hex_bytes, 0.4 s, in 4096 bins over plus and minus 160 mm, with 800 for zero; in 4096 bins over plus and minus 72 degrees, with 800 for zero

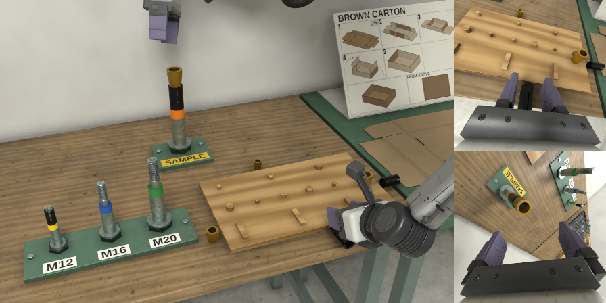R -149 371 1057, -9 91 -41, -11 -41 -90, 94. L 224 609 709, -31 50 81, 93 0 36, 42. Base. Camera 672, 0 55 84, 100 1 0

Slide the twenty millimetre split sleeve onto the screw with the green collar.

8008008008008008000006C28098E97E18008128D6800800800
